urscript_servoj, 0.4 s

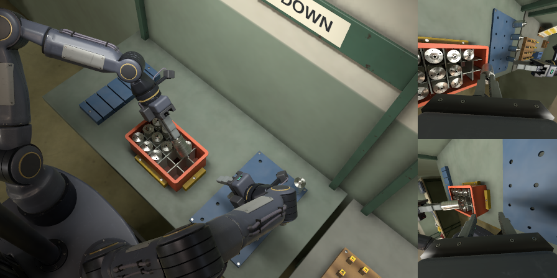R joints 22 20 0 100 22 70 -31, 422 -236 148, 0 68 -73, 0 -73 -68, 50. L joints 24 38 59 105 -19 44 38, 426 -23 184, 0 -66 -75, -1 -75 66, 9. Torso joints 510. Base. Camera 79 -458 1138, 37 32 -87, 69 -72 3
servoj([0.3763, 0.3530, 0.0074, 1.7465, 0.3918, 1.2192, -0.5384]) # right
rq_move(139) # right
servoj([0.4243, 0.6711, 1.0324, 1.8268, -0.3274, 0.7759, 0.6557]) # left
rq_move(235) # left
set_torso([0.510])
set_base([0.000, 0.000, 0.0000])

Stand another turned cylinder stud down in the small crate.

servoj([0.2895, 0.3005, -0.0696, 1.7514, 0.1003, 1.1179, -0.4027]) # right
servoj([0.0991, 0.6179, 0.8284, 1.7218, -0.4785, 0.9858, 0.8804]) # left
rq_move(255) # left
set_base([0.000, 0.000, 0.0002])
